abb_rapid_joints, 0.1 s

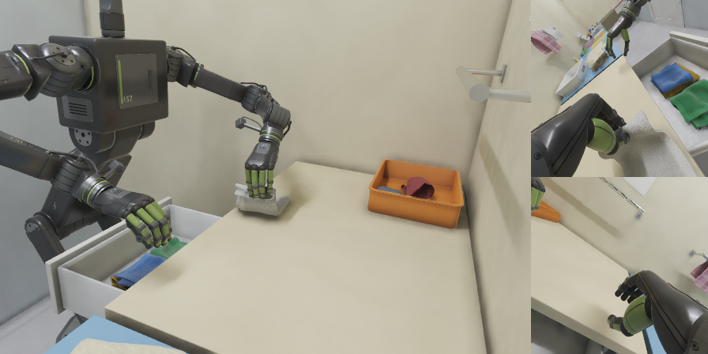R joints 44 88 -93 133 -36 -48 117, 396 -317 892, 50 7 -86, 87 0 50, 36, tips 15 21 124, 21 72 126, 4 72 125, -12 72 121, -28 75 109. L joints 67 30 -77 90 92 -55 -36, 471 2 902, 1 -7 -100, -6 100 -7, 4, tips 15 -30 125, 21 -50 126, 3 -49 126, -12 -48 122, -28 -49 110. Torso joints 441. Base. Camera 859 -877 1293, -35 87 -34, 92 39 5
T_ROB_R: MoveAbsJ [44.4,88.0,-93.3,132.8,-36.4,-47.7,117.4], vmax, fine, tool0;
T_ROB_R: g_MoveTo 36.3;
T_ROB_R: Set_thumb [15.0,21.2,124.4];
T_ROB_R: Set_index [20.9,72.5,125.8];
T_ROB_R: Set_middle [3.9,72.5,125.4];
T_ROB_R: Set_ring [-12.1,72.4,121.2];
T_ROB_R: Set_little [-27.6,74.9,108.9];
T_ROB_L: MoveAbsJ [67.2,29.9,-77.3,90.2,92.4,-55.3,-35.7], vmax, fine, tool0;
T_ROB_L: g_MoveTo 4.1;
T_ROB_L: Set_thumb [15.3,-30.4,124.5];
T_ROB_L: Set_index [20.8,-50.3,125.6];
T_ROB_L: Set_middle [2.6,-48.8,126.2];
T_ROB_L: Set_ring [-12.1,-47.5,122.0];
T_ROB_L: Set_little [-28.1,-48.9,109.6];
Set_torso [440.6];
Set_base [0.0,0.0,0.0];

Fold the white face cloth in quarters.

T_ROB_R: Set_thumb [15.1,21.0,124.4];
T_ROB_R: Set_index [20.8,72.5,125.8];
T_ROB_R: Set_middle [3.9,72.5,125.3];
T_ROB_R: Set_ring [-12.0,72.4,121.2];
T_ROB_R: Set_little [-27.5,75.1,108.9];
T_ROB_L: MoveAbsJ [63.3,35.3,-72.9,92.1,98.4,-53.5,-43.2], vmax, fine, tool0;
T_ROB_L: g_MoveTo 0.0;
T_ROB_L: Set_thumb [16.4,-50.1,118.4];
T_ROB_L: Set_index [19.8,-39.2,121.5];
T_ROB_L: Set_middle [4.1,-41.9,122.3];
T_ROB_L: Set_ring [-12.0,-47.4,122.0];
T_ROB_L: Set_little [-28.0,-48.8,109.6];
Set_base [0.0,-0.1,0.0];
